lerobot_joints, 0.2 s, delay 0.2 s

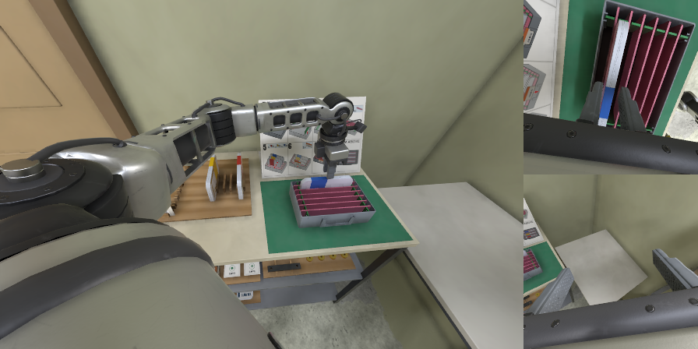R joints 19 110 36 117 -77 76 9, 377 -330 559, 87 4 -50, 27 -88 39, 110. L joints 75 34 -75 77 -102 84 -3, 556 173 127, 12 -13 -98, -69 -72 1, 23. Torso joints 446. Base. Head 42 43. Camera 102 55 503, 55 49 -68, 67 -75 0
{"right_j1.pos": 19.3, "right_j2.pos": 110.2, "right_j3.pos": 35.7, "right_j4.pos": 116.8, "right_j5.pos": -77.3, "right_j6.pos": 75.6, "right_j7.pos": 9.2, "right_grip.pos": 100, "left_j1.pos": 75.5, "left_j2.pos": 33.9, "left_j3.pos": -74.9, "left_j4.pos": 76.8, "left_j5.pos": -102.3, "left_j6.pos": 83.8, "left_j7.pos": -3.1, "left_grip.pos": 21, "t1.pos": 446.3, "forward.pos": 0.0, "left.pos": 0.0, "turn_left.pos": 0.0, "pan.pos": 41.8, "tilt.pos": 42.9}

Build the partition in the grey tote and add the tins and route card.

{"right_j1.pos": 19.3, "right_j2.pos": 110.2, "right_j3.pos": 35.8, "right_j4.pos": 116.8, "right_j5.pos": -77.3, "right_j6.pos": 75.6, "right_j7.pos": 9.2, "right_grip.pos": 100, "left_j1.pos": 76.2, "left_j2.pos": 44.4, "left_j3.pos": -72.8, "left_j4.pos": 85.7, "left_j5.pos": -97.2, "left_j6.pos": 87.0, "left_j7.pos": -17.2, "left_grip.pos": 27, "t1.pos": 446.3, "forward.pos": -0.4, "left.pos": 0.0, "turn_left.pos": 0.0, "pan.pos": 41.6, "tilt.pos": 42.9}
